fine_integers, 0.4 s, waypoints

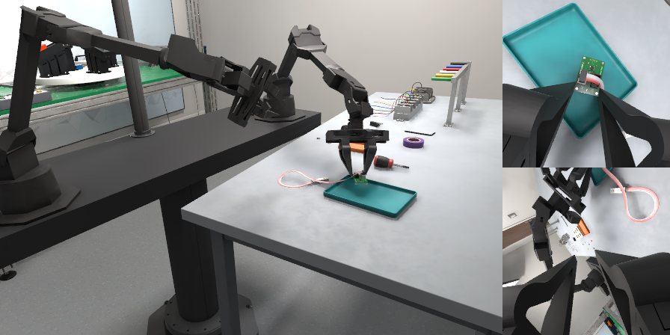R 436 -5 213, 5 85 -52, -24 -50 -83, 24. L 595 110 46, 31 -43 -85, -78 -63 4, 29. Camera 969 -662 413, -64 67 -38, 74 67 -5
43584,-539,21314,-21033,2914,927,2448,59455,10954,4566,25197,-11876,6983,2884

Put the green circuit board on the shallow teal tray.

43582,-539,21316,-21034,2914,926,2448,59400,10987,4157,25216,-11877,6927,2421
